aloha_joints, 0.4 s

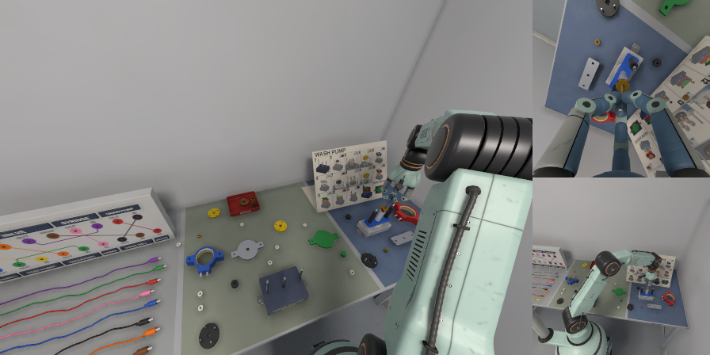R joints 50 31 81 4 65 -51, 352 -431 196, -4 0 -100, 100 -1 -4, 2, tips 0 -9 148, 8 4 147, -8 4 147. Torso joints 289. Base. Camera 52 183 700, 73 -24 -64, -32 -95 0
[0.873, 0.546, 1.406, 0.067, 1.137, -0.885, 0.01, 0.000, -0.009, 0.148, 0.008, 0.004, 0.147, -0.008, 0.004, 0.147, 0.289, 0.000, 0.000, 0.000]

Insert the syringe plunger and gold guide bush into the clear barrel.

[0.873, 0.567, 1.447, 0.082, 1.067, -0.896, 0.00, 0.000, -0.003, 0.145, 0.002, 0.000, 0.143, 0.000, -0.002, 0.142, 0.289, 0.000, 0.000, 0.000]
